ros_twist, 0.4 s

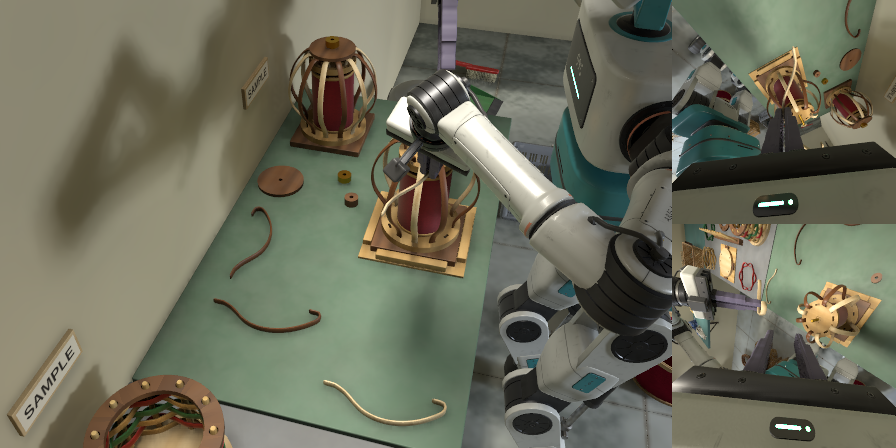R 361 -16 381, -7 63 -78, 5 -78 -63, 39. L 376 167 301, -2 -56 -83, 90 -36 22, 4. Base. Camera 412 1019 958, 10 -73 -68, -99 -13 -1

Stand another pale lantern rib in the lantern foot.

right_twist: {linear: {x: 0.032, y: 0.019, z: 0.026}, angular: {x: 0.22, y: 0.03, z: -0.10}}
right_gripper: {position: 0.039}
left_twist: {linear: {x: -0.016, y: -0.206, z: 0.060}, angular: {x: -0.34, y: 0.42, z: 0.60}}
left_gripper: {position: 0.000}
cmd_vel: {linear: {x: 0.000, y: 0.000}, angular: {z: 0.000}}
